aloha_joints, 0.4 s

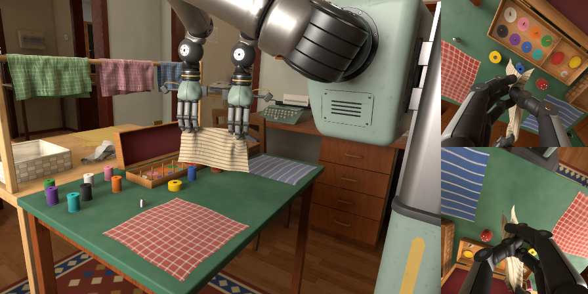R joints 116 12 -105 117 -70 18 76, 399 3 186, 0 0 -100, -50 87 0, 0, tips 0 5 138, 23 -7 140, 0 17 149, -23 -6 140. L joints 117 17 -117 96 -69 24 -73, 537 79 191, -1 -1 -100, 50 -87 0, 0, tips 0 2 142, 23 -5 145, 0 -14 148, -23 -3 144. Torso joints 713. Base. Camera -127 741 389, 61 -75 -27, -77 -64 4
[2.047, 0.302, -2.036, 1.678, -1.205, 0.422, -1.275, 0.00, 0.000, 0.002, 0.142, 0.023, -0.005, 0.145, 0.000, -0.014, 0.148, -0.023, -0.003, 0.144, 2.024, 0.201, -1.833, 2.046, -1.217, 0.317, 1.320, 0.00, 0.000, 0.005, 0.138, 0.023, -0.007, 0.140, 0.000, 0.017, 0.149, -0.023, -0.006, 0.140, 0.713, 0.000, 0.000, 0.000]

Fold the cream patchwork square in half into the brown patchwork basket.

[2.051, 0.307, -2.033, 1.691, -1.206, 0.419, -1.268, 0.00, 0.000, -0.006, 0.138, 0.023, -0.003, 0.144, 0.000, -0.003, 0.143, -0.023, -0.003, 0.144, 2.026, 0.201, -1.828, 2.055, -1.218, 0.317, 1.329, 0.00, 0.000, 0.017, 0.129, 0.023, -0.007, 0.140, 0.000, -0.009, 0.139, -0.023, -0.007, 0.140, 0.713, 0.066, -0.039, -0.220]
